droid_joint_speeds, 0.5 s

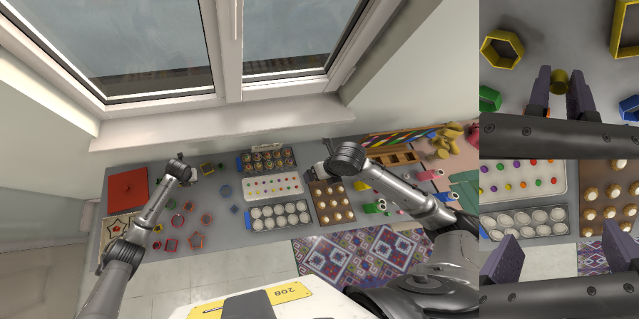R joints 1 60 -19 133 57 -98 46, 321 -341 236, 0 0 -100, 0 -100 0, 94. L joints 20 23 -41 88 31 -90 33, 456 182 50, 0 0 -100, -6 -100 0, 22. Torso joints 496. Head -12 69. Camera 215 -12 839, 36 -7 -93, -20 -98 0

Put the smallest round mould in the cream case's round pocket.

[0.00, 0.00, 0.00, 0.00, 0.00, 0.00, 0.00, 0.00, -0.39, 0.52, 0.17, 0.52, 0.19, 0.08, 0.01, 0.81, 0.000, 0.00, 0.00]
